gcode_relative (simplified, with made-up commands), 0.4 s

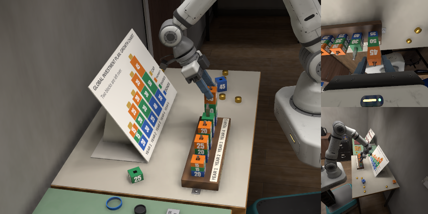R 407 -3 155, -48 16 -86, -31 -95 0, 46. Base. Camera 594 1162 861, -2 -84 -54, -99 8 -8

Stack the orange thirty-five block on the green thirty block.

G91 G1 X-0.6 Y-5.1 Z44.5 A0.0 B0.0 C-1.7 S45.5
